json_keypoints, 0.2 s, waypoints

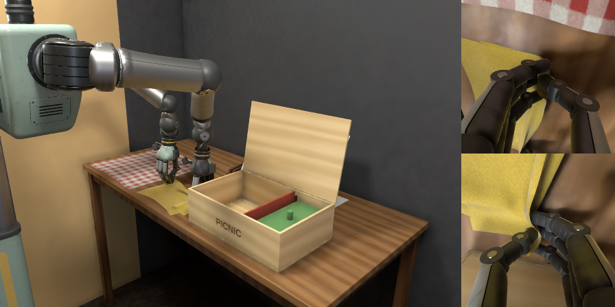R 543 -114 834, -7 -1 -100, 97 24 -7, 0, tips 0 -9 145, 23 0 145, 0 8 148, -23 -3 144. L 548 107 834, -8 1 -100, 100 3 -8, 0, tips 0 11 144, 23 6 144, 0 -6 148, -23 4 144. Base. Camera -276 -1124 1437, 66 68 -32, 72 -69 0
{"right": {"points": [551.2, -112.6, 953.7, 533.4, -116.1, 834.7, 552.8, -111.3, 833.3], "thumb": [0.0, -9.1, 145.1], "index": [23.0, -0.1, 145.3], "middle": [0.0, 8.3, 148.3], "ring": [-23.0, -3.0, 144.5]}, "left": {"points": [558.0, 105.1, 953.1, 557.8, 107.1, 832.7, 537.8, 106.5, 834.4], "thumb": [0.0, 11.4, 144.3], "index": [23.0, 5.9, 143.7], "middle": [0.0, -5.9, 148.4], "ring": [-23.0, 4.2, 144.4]}, "base": [0.0, 0.0, 0.000]}

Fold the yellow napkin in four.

{"right": {"points": [551.3, -112.9, 953.7, 529.6, -117.4, 834.9, 556.7, -110.5, 833.0], "thumb": [0.0, -17.0, 144.1], "index": [23.0, 14.9, 146.2], "middle": [0.0, 15.3, 146.3], "ring": [-23.0, 15.0, 146.5]}, "left": {"points": [558.2, 105.3, 952.9, 562.2, 107.5, 832.2, 533.9, 106.6, 834.6], "thumb": [0.0, 17.4, 145.2], "index": [23.0, -15.1, 146.7], "middle": [0.0, -14.8, 146.4], "ring": [-23.0, -13.8, 146.4]}, "base": [0.1, -0.2, 0.000]}
